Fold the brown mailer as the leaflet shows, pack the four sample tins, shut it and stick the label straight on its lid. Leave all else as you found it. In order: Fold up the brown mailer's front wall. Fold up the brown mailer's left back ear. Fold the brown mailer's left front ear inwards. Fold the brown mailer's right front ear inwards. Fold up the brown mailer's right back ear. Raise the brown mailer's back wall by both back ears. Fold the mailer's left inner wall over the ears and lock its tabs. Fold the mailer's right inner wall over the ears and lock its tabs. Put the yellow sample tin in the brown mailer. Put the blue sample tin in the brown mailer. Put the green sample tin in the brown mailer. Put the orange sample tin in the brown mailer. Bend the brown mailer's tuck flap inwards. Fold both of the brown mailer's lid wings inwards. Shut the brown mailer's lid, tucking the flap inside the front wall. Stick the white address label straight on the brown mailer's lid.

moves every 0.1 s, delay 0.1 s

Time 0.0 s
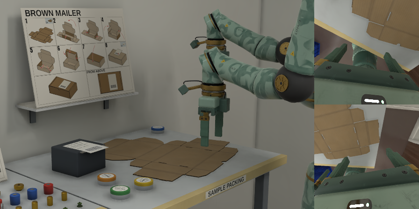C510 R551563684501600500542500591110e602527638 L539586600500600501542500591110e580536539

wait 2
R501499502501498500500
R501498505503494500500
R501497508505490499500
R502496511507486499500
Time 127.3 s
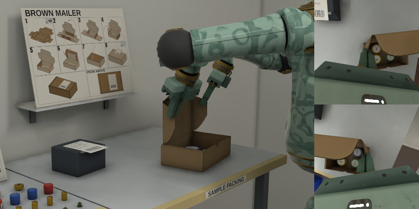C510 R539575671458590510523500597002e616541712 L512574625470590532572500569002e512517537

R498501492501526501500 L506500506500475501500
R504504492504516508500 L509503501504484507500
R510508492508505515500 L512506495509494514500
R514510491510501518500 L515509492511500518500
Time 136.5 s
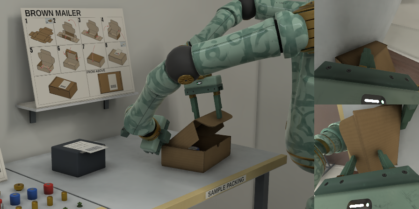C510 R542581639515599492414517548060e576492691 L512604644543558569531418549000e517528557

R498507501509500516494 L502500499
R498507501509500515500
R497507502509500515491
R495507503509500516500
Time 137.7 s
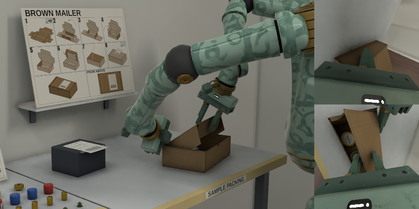C510 R538588640463591520421458544034e571488681 L512604644543558569531418549000e517528556

R503514499500501499516e498519503
R502514499498501495500e501519509
R502513499497500493500e502517509
R501509500497500495500e503511509
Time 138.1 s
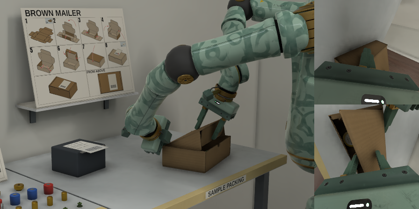C510 R539593640466592520420461545052e571494682 L512604644543558569531418549000e517528557

hold
hold
hold
R505503499498499496500
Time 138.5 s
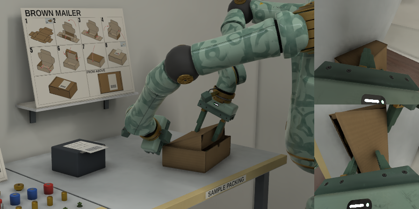C510 R539594640468593518419463545052e571497684 L512604644543558569531418549000e517528556

R510504496497499493518
R513504495496499492500
R512504495496498492530
R508507496496499492500
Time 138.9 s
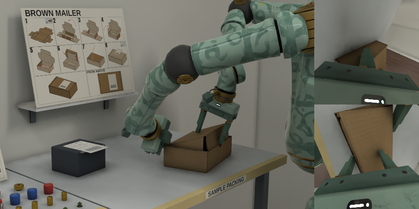C510 R543595638475596514415472545084e572497685 L512604644544557569531418549000e517528557

R503510498496500493500
R503514498496500493500
R502514499496500494500
R501509499497500496500
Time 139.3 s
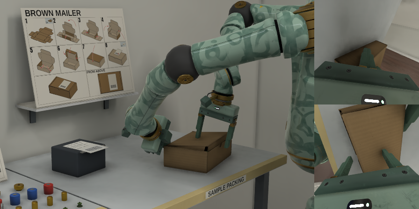C510 R545599637484598509413482546088e572500687 L512604644544558569531418549000e517528557

hold
hold
hold
hold
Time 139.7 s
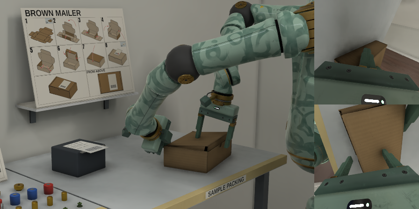C510 R545599637484598508413482546088e573500687 L512604644544558569531418549000e517528557

R501508500
R501507500
R501506499
hold
R501506499499499496500
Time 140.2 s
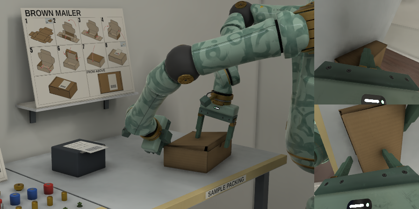C510 R545599637484598508413482546088e573500687 L512604644544558569531418549000e517528557

hold
hold
R500497497
R498489494498499498500
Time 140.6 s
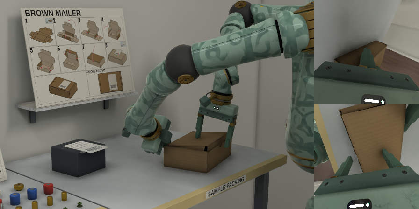C510 R545599637485599509413483546088e572500687 L512604644544558569531418549000e517528557

R491488487499499500500
R487493482500499501500
R488498483
R490499487500500501500
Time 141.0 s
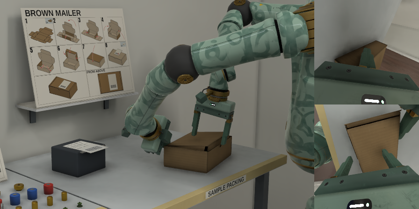C510 R541595631485599508412483545088e571498683 L512604644544558569531418549000e517528556

hold
R499499498
hold
hold
hold
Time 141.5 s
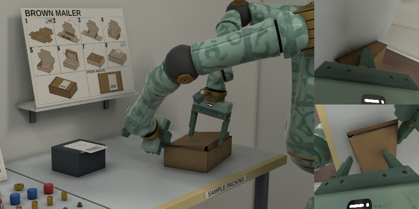C510 R539595629484598508412483545088e569499680 L512604644544558569531418549000e517528557

R499500501501500501500
R496500502
R494500503501500502500
R494500504501500502500 L500500500
R495500504501500502500
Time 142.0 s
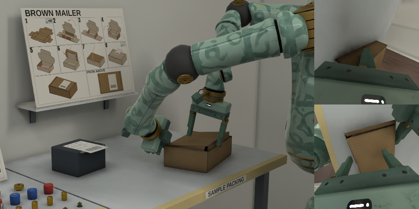C510 R537595630483598509413481545088e569499680 L512604644544558569531418549000e517528557

R496500502
R497500501
R498500501
R498500502
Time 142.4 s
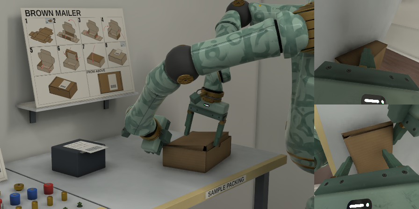C510 R535595631481598509413479545088e569499680 L512604644544558569531418549000e517528557

hold
R499498501
R498496501
R498493501
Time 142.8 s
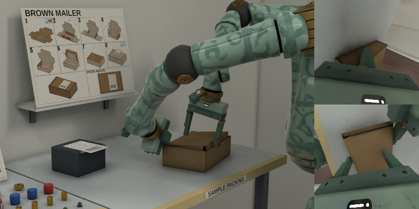C510 R535595631482598509413479545088e569499680 L512604644543558569531418549000e517528557

R497491502
R497489502
R497487502
R497486501
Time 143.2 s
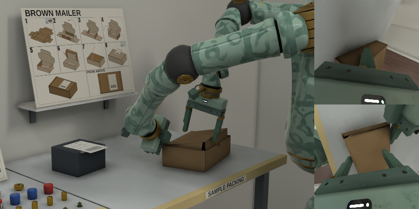C510 R534592632482598509413480545088e570497681 L512604644543558570531418549000e517528557

R496486502
R496488502
R496489502
R497491501
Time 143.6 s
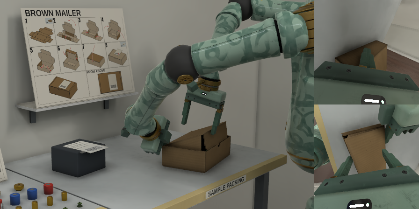C510 R533586632482598509413480545088e571493682 L512604644543558569531418549000e517528557

hold
R499499501
hold
hold
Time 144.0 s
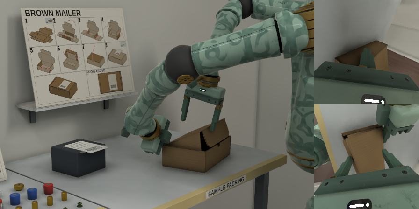C510 R533584632482598509413480545088e571491682 L512604644543558569531418549000e517528557

R499488501
R499475500
R500469499
R502469499
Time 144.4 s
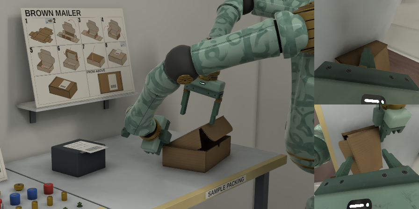C510 R532577632481598509413479545088e572488683 L512604644543557569531418549000e517528557

R504463500499506500500
R506460500498513500496
R510472500497521500500
R513488500496528501500
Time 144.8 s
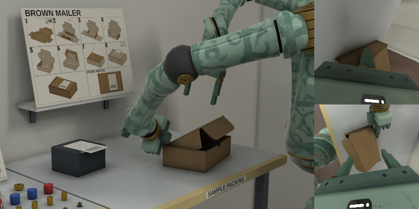C510 R534562632482598510419480556084e576477683 L512604644544557569531418549000e517528557

R514497501495532501500
R513500501494532501495
R514501500494532500500
R514501500495532500497
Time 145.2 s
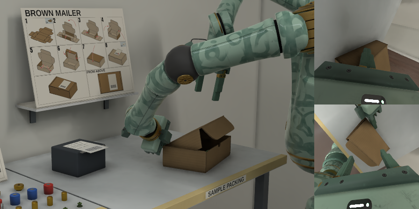C510 R539561633485598510454484587079e579470682 L512604644544557569531418549000e517528557

R514501501495532500500
R514501501495532501500
R514502500495531501500
R515502499495531501495
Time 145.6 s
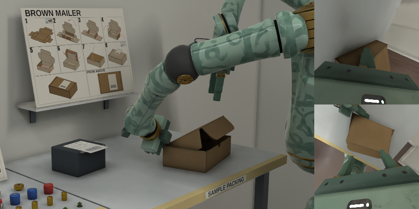C510 R545562633489599509499491600076e581465680 L512604644544557569531418549000e517528557

R518504498494532500500
R521507495494530500500
R527513491496520498500
R530518487497510497500
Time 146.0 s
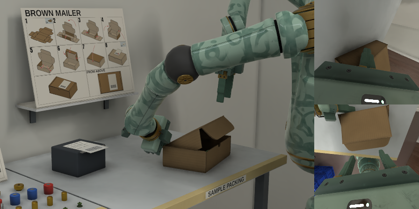C510 R553564632492600505542499591071e583461677 L512604644544558569531418549000e517528557

R520513490
hold
hold
hold
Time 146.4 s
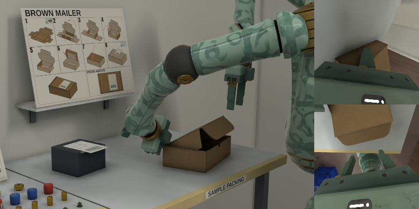C510 R560569629494600504547499588071e581461673 L512604644544558569531418549000e517528557

R501520499501500503500
R502540499503500506500
R502549500504500508500e473531476
R502547501505500509500e473547493
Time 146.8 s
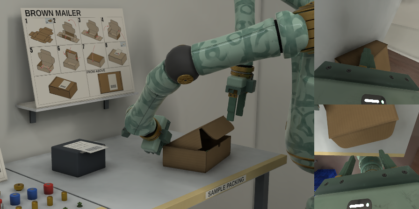C510 R560580629489599507547499588071e576464668 L512604644544558569531418549000e517528557

R501540501504499510500e479550502
R499530500504499510500e485543503 Le499502499
R499516499
R500504499
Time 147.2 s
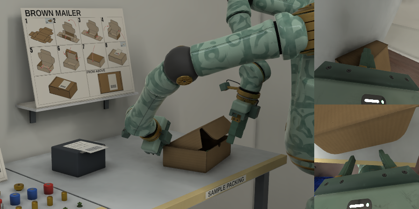C510 R560595629477596512546500589071e567483667 L512604644544558569531418549000e516528556

hold
hold
hold
hold
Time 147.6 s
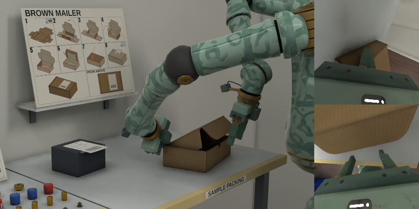C510 R560595629476596513546500589071e567485666 L512604644544558569531418549000e517528556

R492500504503500507500e498506502
R483500509506500513500e497515503 Le500500501
R479499510508500515500e497521505
R480497510508500515500e500532517
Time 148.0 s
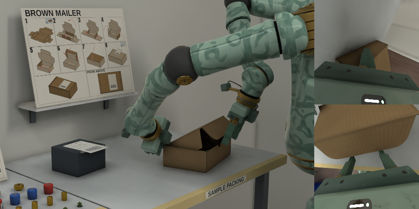C510 R556595631465592518546500589071e566488667 L512604644544558569531418549000e517528556

R483495509507500514500e504541529
R485490509506500512500e509540532
R489485506504500508500e510527526
R494484503502500504500e508513518
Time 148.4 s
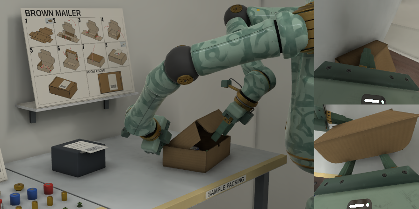C510 R549592635449582526546500589071e568503677 L512604644544558569531418549000e517528556

R497496501501500502500e506516512
R499509500e506526509
R500515500501500501500e507531507
R501515500501500502500e507530506
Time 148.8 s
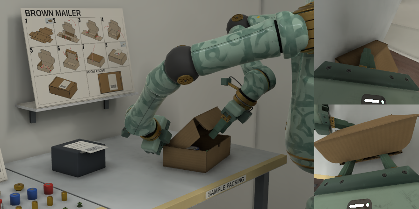C510 R547592635447581527546500589071e571511683 L512604644544558569531418549000e517528556

R501509500e505519503
hold
R500500500
hold
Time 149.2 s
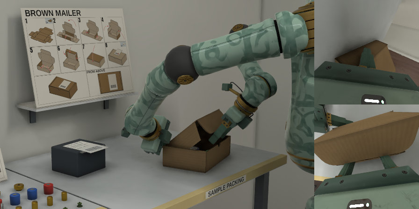C510 R547595635446579528546500589071e573519685 L512604644544558569531418549000e517528556

hold
hold
hold
hold
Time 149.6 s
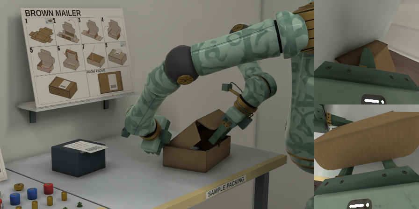C510 R547596636446579528546500589071e573519685 L512604644544558569531418549000e517528556

hold
hold
R499501500
R498503501e504508503
R498504502e505510504
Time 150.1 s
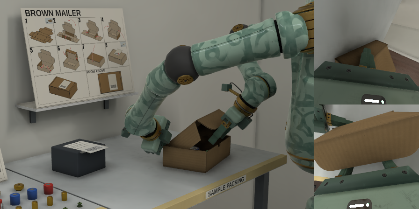C510 R547596636446579528546500589071e573519685 L512604644544558569531418549000e517528556

R497504502e505509504
R497504502501500501500e504509503
R497504502e504509503
R497504501e504509502
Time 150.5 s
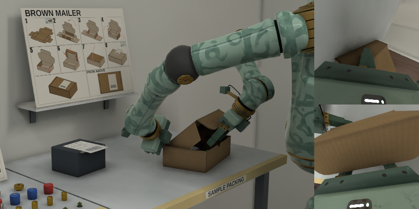C510 R546598636446579528546500589071e575523687 L512604644544558569531418549000e517528557

R497504501e505509503
R497504502500500501500e505509503
R497504502e505508503
R497504502e505508503
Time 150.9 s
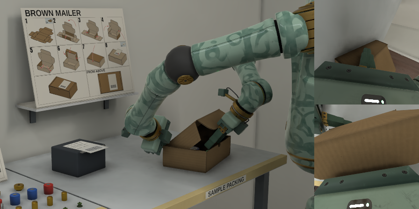C510 R544600637445579529546500589071e577527688 L512604644544558569531418549000e517528556

R497504502e505508502
R497504502501500501500e505509502
R497503502e504508502
R497504501e504508502
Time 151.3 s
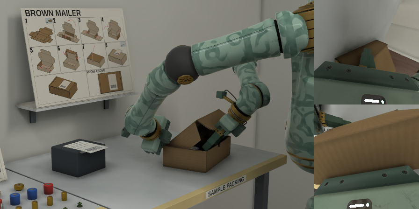C510 R543602638445578529546500589071e579531689 L512604644544558569531418549000e517528557

R497504502e505507502
R497504502500500501500e505507502
R497504501e505507501
R497504502e504507501
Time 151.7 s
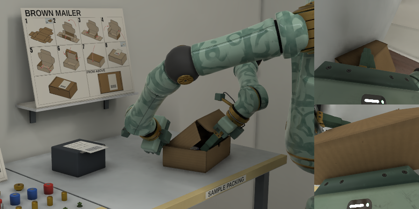C510 R541604639444577529546500589071e581534690 L512604644544558569531418549000e517528556

R497504502e504507501
R497505502e505508501
R498504502501500501500e504506500
Re502503500
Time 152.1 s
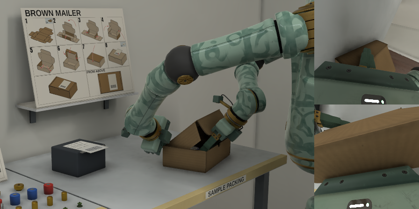C510 R540606639444577529546500589071e583537690 L512604644543558569531418549000e517528556

R500501500500500500500
hold
hold
R499501500
R498503501
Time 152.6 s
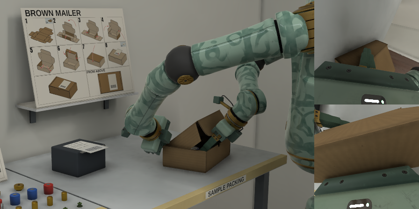C510 R540606640443577530546500589071e583538690 L512604644543558569531418549000e517528557

R498504501
hold
hold
hold
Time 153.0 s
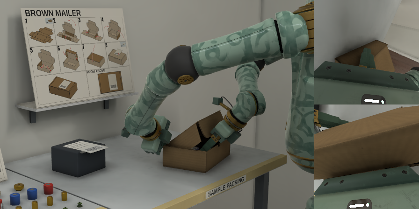C510 R540607640443576530546500589071e583538690 L512604644543558569531418549000e517528557

R500501500
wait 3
R499502500
hold
hold
